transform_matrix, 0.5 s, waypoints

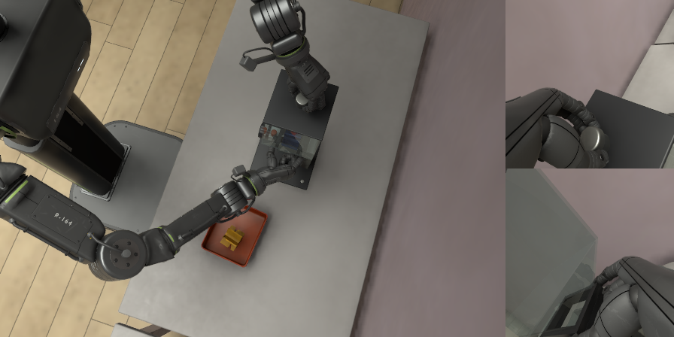R 586 87 193, -1 99 -14, 100 0 0, 40, tips 12 3 105, 13 73 105, 5 38 52, -8 35 48, -18 35 43. L 587 116 400, 0 0 -100, -91 42 0, 21, tips 13 -21 104, 20 -54 105, 5 -55 105, -9 -36 47, -18 -35 42. Base. Camera 601 -261 1251, -8 24 -97, 95 30 0
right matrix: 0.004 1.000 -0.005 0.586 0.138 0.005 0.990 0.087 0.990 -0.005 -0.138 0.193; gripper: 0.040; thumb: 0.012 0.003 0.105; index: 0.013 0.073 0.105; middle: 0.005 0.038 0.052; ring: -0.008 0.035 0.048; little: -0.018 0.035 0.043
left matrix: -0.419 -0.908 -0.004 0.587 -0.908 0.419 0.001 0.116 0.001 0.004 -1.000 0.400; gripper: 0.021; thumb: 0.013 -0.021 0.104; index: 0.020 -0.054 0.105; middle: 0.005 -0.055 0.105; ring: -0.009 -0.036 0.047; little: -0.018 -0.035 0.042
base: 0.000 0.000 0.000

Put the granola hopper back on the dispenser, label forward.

right matrix: 0.003 1.000 -0.015 0.587 0.138 0.014 0.990 0.092 0.990 -0.005 -0.138 0.188; gripper: 0.024; thumb: 0.013 0.016 0.104; index: 0.014 0.061 0.105; ring: -0.008 0.036 0.047
left matrix: -0.411 -0.912 -0.005 0.586 -0.912 0.411 0.000 0.115 0.002 0.005 -1.000 0.394; gripper: 0.006; thumb: 0.014 -0.033 0.102; index: 0.019 -0.048 0.103; middle: 0.005 -0.051 0.103; little: -0.018 -0.035 0.043
